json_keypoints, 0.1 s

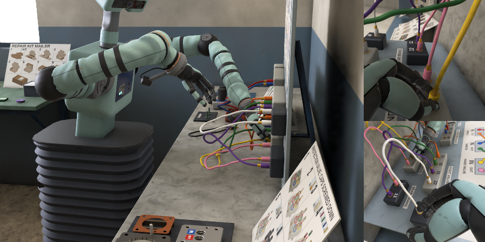R 488 -451 347, 58 -20 -79, 32 95 0, 27, tips 13 19 105, 18 59 105, 3 59 105. L 630 -81 133, 63 -14 -76, -5 98 -21, 7, tips 14 -29 104, 19 -50 106, 1 -47 104. Base. Camera 689 -1703 659, -20 94 -28, 98 21 -2
{"right": {"points": [417.9, -427.8, 441.8, 480.0, -473.8, 346.9, 495.0, -428.9, 346.8], "thumb": [12.6, 19.3, 104.9], "index": [17.9, 59.1, 105.4], "middle": [3.2, 59.2, 105.5]}, "left": {"points": [554.5, -65.0, 224.3, 629.7, -68.0, 129.8, 631.0, -94.6, 135.7], "thumb": [13.9, -28.8, 104.0], "index": [18.8, -50.4, 106.1], "middle": [1.5, -46.9, 104.1]}, "base": [0.0, 0.0, 0.000]}

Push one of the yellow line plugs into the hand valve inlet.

{"right": {"points": [418.3, -427.9, 441.3, 480.3, -474.1, 346.5, 495.4, -429.0, 346.3], "thumb": [12.4, 18.9, 104.9], "index": [17.9, 59.6, 105.1], "middle": [3.3, 59.8, 105.5]}, "left": {"points": [555.1, -65.9, 223.2, 629.6, -67.9, 128.1, 631.0, -96.3, 134.3], "thumb": [13.9, -28.6, 103.8], "index": [18.5, -50.7, 105.9], "middle": [0.4, -48.9, 104.1]}, "base": [-0.1, 0.1, 0.000]}
